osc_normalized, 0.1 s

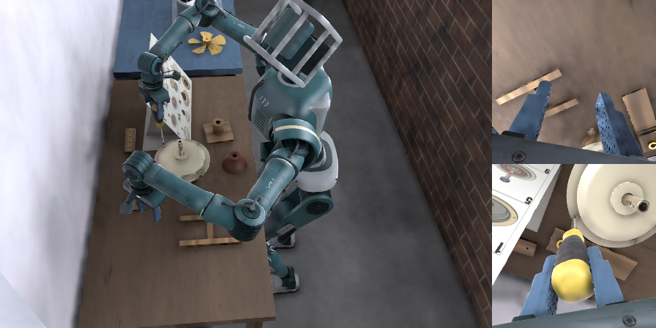R 481 -34 267, 0 0 -100, -65 76 0, 29. L 455 391 281, 0 -1 -100, 81 -58 1, 46. Base. Camera 221 1126 1371, -3 -64 -76, -100 1 3

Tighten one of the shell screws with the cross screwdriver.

[-0.001, 0.003, 0.001, -0.003, -0.002, 0.330, 1.00, 0.000, 0.000, 0.000, 0.000, 0.000, 0.000, 0.17, 0.000, 0.000, 0.000]
